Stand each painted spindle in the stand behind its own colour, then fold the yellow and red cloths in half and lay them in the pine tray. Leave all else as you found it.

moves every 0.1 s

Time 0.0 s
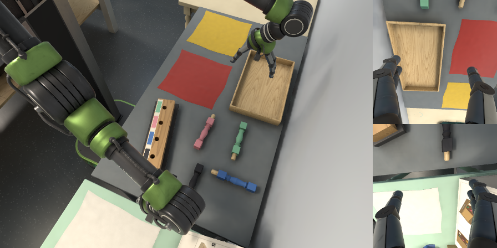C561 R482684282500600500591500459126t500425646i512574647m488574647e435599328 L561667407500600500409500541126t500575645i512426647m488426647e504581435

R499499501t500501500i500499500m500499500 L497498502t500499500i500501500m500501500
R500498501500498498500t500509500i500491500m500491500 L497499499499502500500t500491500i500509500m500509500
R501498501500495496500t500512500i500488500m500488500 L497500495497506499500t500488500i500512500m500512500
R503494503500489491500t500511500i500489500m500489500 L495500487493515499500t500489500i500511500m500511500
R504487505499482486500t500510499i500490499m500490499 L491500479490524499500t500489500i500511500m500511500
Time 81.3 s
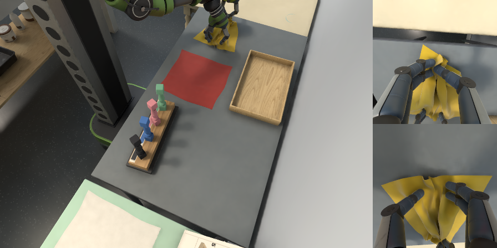C561 R536710487499600500409499542041t500470645i512529647m488528647e455628444 L554708530499600500590501457000t500506643i512493645m488493645e456653509

hold
R498500499
R499501499
hold
R499501499
Rm500501500
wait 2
Rt500502500i500499500m500499500
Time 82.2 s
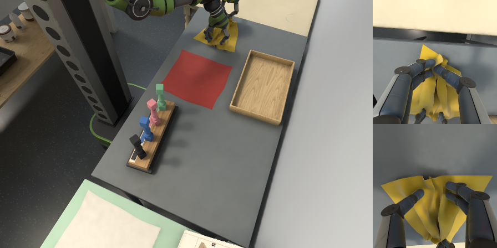C561 R536710487499600501409499542041t500470645i512529646m488529646e455628444 L554708530499600500590501457000t500506643i512493645m488493645e456653509

Rt500507498i500495499m500495499
Rt500511497i500492498m500492498
Ri500492499m500492499
Rt500510497i500489498m500491498
R499500499t500509497i500489498m500491498
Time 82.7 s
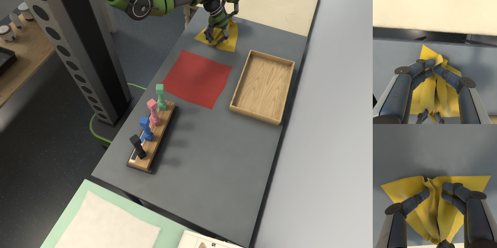C561 R536710487499600500409499543023t500482642i512522645m488520645e455628444 L554708530499600500590501457000t500506643i512493645m488493645e456653509

Rt500508498i500490498m500492498
Rt500494504i500503502m500503502
Rt500495505i500501503m500502503
Rt500497504i500501503m500501503
R498500500t500502502i500499502m500498502
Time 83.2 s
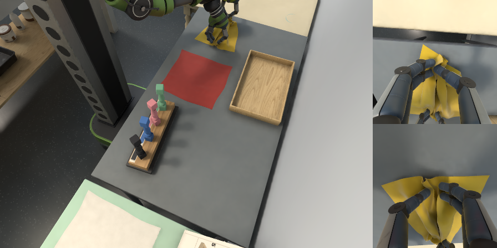C561 R536710487500600500409499542016t500483645i512516646m488516646e455628444 L554708530499600500590501457000t500506643i512493645m488493645e456653509

Rt500501500i500501501m500501501
R499499500t500508497i500495498m500495498 L499499500
Rt500514494i500490496m500490496
Rt500514494i500489496m500489496
hold
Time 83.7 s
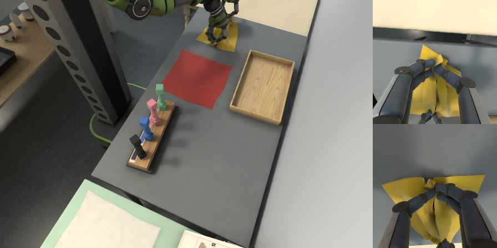C561 R536710487499600500409499542000t500493642i512509644m488509644e455628444 L554708530499600500590501457000t500506643i512493645m488493645e456653509

Ri500494498m500494498
Rt500506498i500495499
Rt500502500i500498500m500498500
Rt500501500i500499500m500499500
Rt500498501i500501501m500501501
Rt500498502m500501501
Rt500501500i500498500m500498500
Rt500508497i500493498m500494498
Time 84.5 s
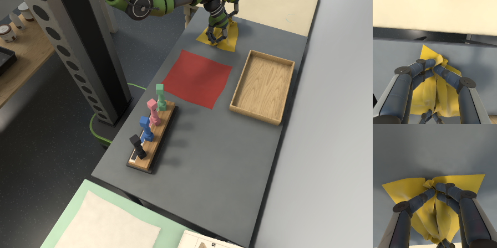C561 R536710487499600500409499543001t500491644i512509645m488510645e455628444 L554708530499600500591501457000t500506643i512493645m488493645e456653509

Rt500510495i500491497m500492497
Rt500510496m500492497
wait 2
R499494499i500492497m500492497 L499495499
R499487500 L499489499
R499474500500500499500m500491497 L498477498500500499500
R499462501499500497500t500510495 L498466498499500497500
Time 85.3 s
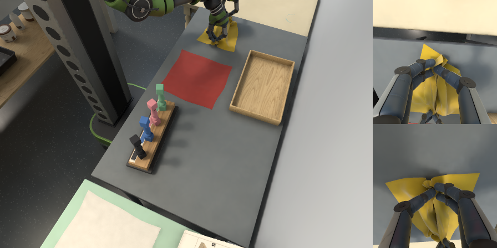C561 R537707487500600500409500543000t500493643i512507645m488508645e454629443 L554705530499600500590501457000t500506643i512493645m488493645e456653509

R498452501498500495500 L498456498498500495500
R498448501497500494500t500510495i500492496 L498451498498500494500
R498449500497500493500 L498452498497500493500
R499454497497500493500 L499456497497500493500
R504461487497500492500i500492497 L505461488497501492500
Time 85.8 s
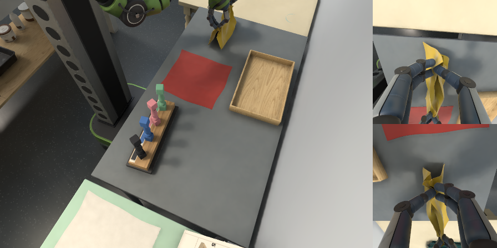C561 R537688487507600498410508542000t500493643i512507645m488507645e449633442 L554688529507600498590492458000t500506643i512493645m488493645e454653509

R511467475496500492500 L511466475497501492500
R518473462496500492500 L517473462497502492500
R522478453496499492500 L522479454497502492500
R524484448496499492500 L524484449497503491500
R526487447496499492500 L526487447497503491500
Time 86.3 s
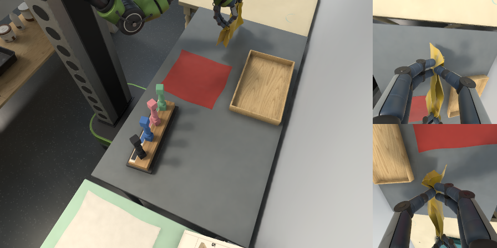C561 R544675473520598492411521541000t500493643i512507645m488507645e447637435 L562676515519598493587480456000t500506643i512493645m488493645e456653508

R526490446497499492500 L526489446497503492500
R526491446497499493500 L526491446497503493500
R526493446497499493500 L526493445497503493500
R527494446497499493500 L526494445498503493500
R527495445497499493500 L526494445498503493500
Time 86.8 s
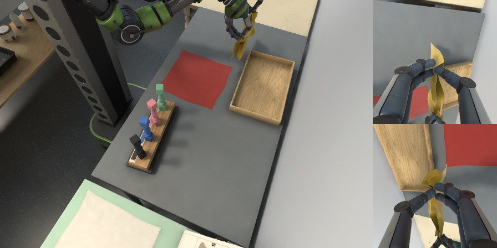C561 R555672452529595489413531538000t500493643i512507645m488507645e448640426 L572673494528595489583470453000t500506643i512493645m488493645e461653506

R526495445497499494500 L525495445498503493500
R526496445497499494500 L526495445498503492500
R526496445497499494500 L526496445498503493500
R527497445497499494500 L526497446498503493500
R527497445497499494500 L526497446499503493500
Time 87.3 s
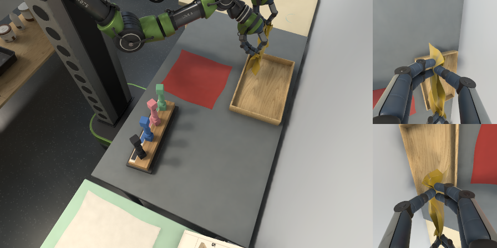C561 R567671429537592485415539536000t500493643i512507645m488507645e450640418 L584671471536592486578461451000t500506643i512493645m488493645e469651502

R527497445497499494500 L526498446499502493500
R526498446497499494500 L526497445499502493500
R525498447498499494500 L525497446498502493500
R524498449498499494500 L524498449499503494500
R521498456498499495500 L520498456499502495500
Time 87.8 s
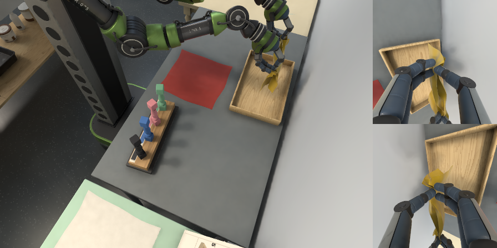C561 R580670405545588483419548533000t500493643i512507645m488507645e455638411 L597670447545588483572453449000t500506643i512493645m488493645e480647494

R517499464498499496500 L517499464499502496500
R513498474498500496500 L512499473499501496500
R508499481 L508499481499501497500
R504499489 L504498488
hold
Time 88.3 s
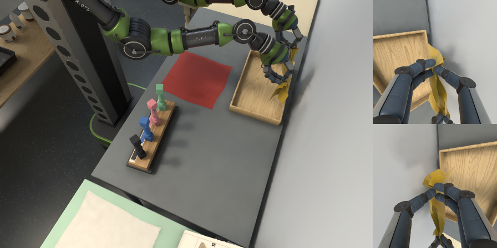C561 R586670393549585481421552531000t500493643i512507645m488507645e458636407 L603670435548585481569450448000t500506643i512493645m488493645e485644489

hold
hold
hold
hold
hold
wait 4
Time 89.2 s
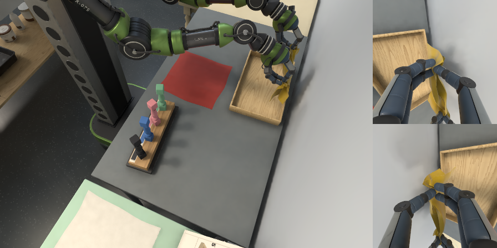C561 R587670393549585481421552531000t500493643i512507645m488507645e459636407 L603670435549585481569449448000t500506643i512493645m488493645e485644489

R499504500 L499504500
R499511499500499500500 L499511501
R500523500 L499524501
R499533500501499501500 L498534502501500501500
R497540501501500502500 L495540502
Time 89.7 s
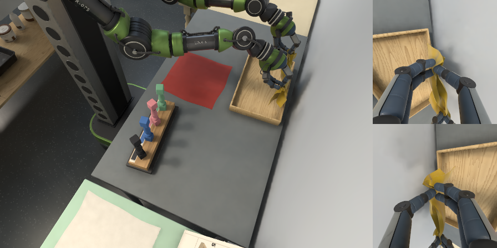C561 R587678393548586481420552531000t500493643i512507645m488507645e459636406 L603679435548586481569450447000t500506643i512493645m488493645e485644490

R494542502501500503500 L492542504501500503500
R488540504502500504500 L487540506502500504500
R483536507503500506500 L483536507503500506500
R476532508503500508500 L477531509503500507500
R473528510504500509500 L473528510504500509500
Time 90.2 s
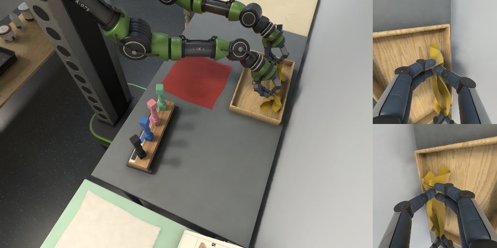C561 R581694395541590484416544533000t500493643i512507645m488507645e458636407 L597695438541590484572457446000t500506643i512493645m488493645e482645491

R470526510504500509500 L470525511504500510500
R470523511504500509500 L471522511504500510500
R473519510503500509500 L473519510503500508500
R477516508503500508500 L477516509503500507500
R483510506 L483510506502500505500
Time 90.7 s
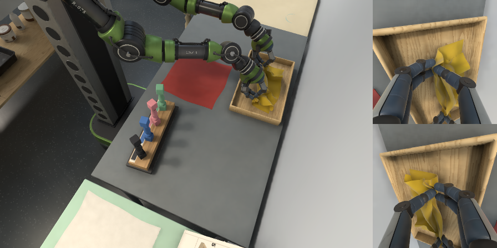C561 R570703399530595489412532534000t500493643i512507645m488507645e453640407 L586704442530595489577469444000t500506643i512493645m488493645e477648493

R488507504501500503500 L489507504
R493503502501500502500 L493503502501500502500
R497501501
hold
R499499500
hold
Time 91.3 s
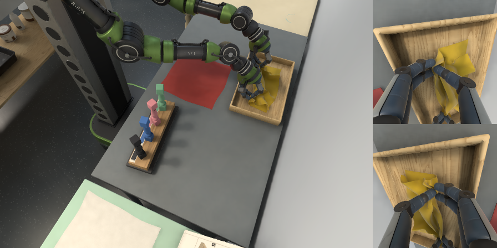C561 R568705400528596490411529535000t500493643i512507645m488507645e451641408 L584705443528596490578471444000t500506643i512493645m488493645e476648494

hold
Rt500508496i500494497m500495497 Lt500493497i500505497m500506497
Rt500497500i500504500m500504500 Lt500504500i500496500m500496500
Rt500485502i500514501m500514501 Lt500516502i500486501m500486501
Rt500481503i500517502m500517502 Lt500520503i500483502m500483502
Rt500484502i500514501 Lm500486501
hold
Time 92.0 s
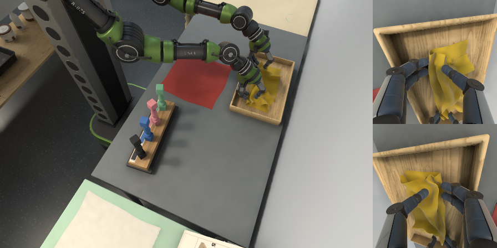C561 R568705400528596490411529535028t500477646i512522647m488522647e451641407 L584705443528596490578471444028t500524645i512478646m488478647e476648494

Ri500503500
hold
R499497500 L499497500
R498494501 L498494501
R496489501 L497489501
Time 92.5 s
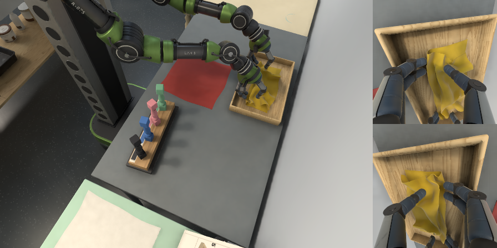C561 R568704400528596490411529535034t500474646i512525647m488524647e451641408 L584704443528596490578471444034t500526646i512476647m488475646e476648494

R495483502 L495483502
R493477502 L494477502
R493473502 L493473502
R492474502 L493473502
R494476502 L494476502
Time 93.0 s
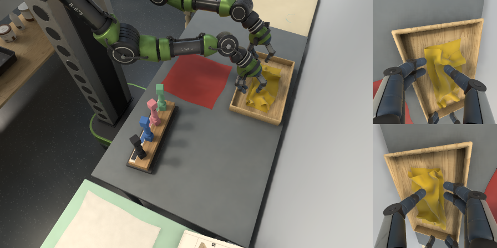C561 R566696401528596490411530535034t500474646i512525647m488524647e448643408 L582696444528596490578471444034t500526646i512476647m488475646e473649495

R495482501 L495482501
L497489501
hold
hold
hold
R492499501500500501500 L501500497500501500500t500496500i500504500m500504500
